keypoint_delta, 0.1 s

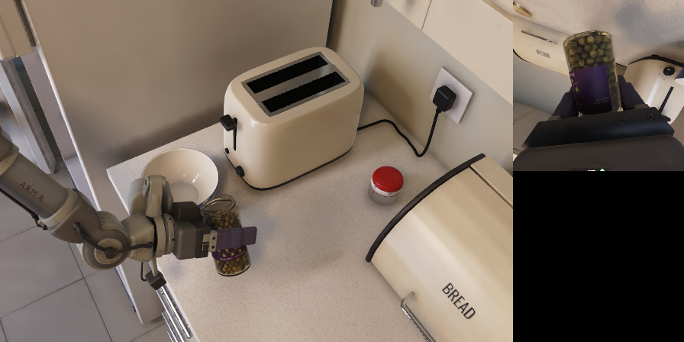R -14 770 478, 88 35 33, -47 49 74, 65. Camera 1808, 2 79 61, 100 -2 0

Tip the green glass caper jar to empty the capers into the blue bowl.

R459503545496492518503506483
